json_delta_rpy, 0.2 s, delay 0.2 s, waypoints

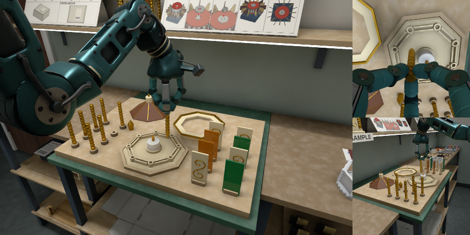R 394 -212 965, 1 0 -100, -50 86 0, 7, tips 0 -13 152, 10 6 152, -10 6 152. Base. Camera -156 -240 1242, 87 1 -49, 0 -100 -1

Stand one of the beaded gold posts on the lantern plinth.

{"arm": {"position": {"x": -15.5, "y": -30.6, "z": -17.1}, "rotation": {"roll": -0.2, "pitch": 0.2, "yaw": -1.3}, "grip": 0.00, "thumb": {"thumb_x": 0.0, "thumb_y": 14.3, "thumb_z": -7.5}, "index": {"index_x": -18.2, "index_y": -10.5, "index_z": -12.2}, "middle": {"middle_x": 18.3, "middle_y": -10.6, "middle_z": -12.2}}, "base": {"forward": 0.9, "left": 0.0, "turn_left": 0.0}}
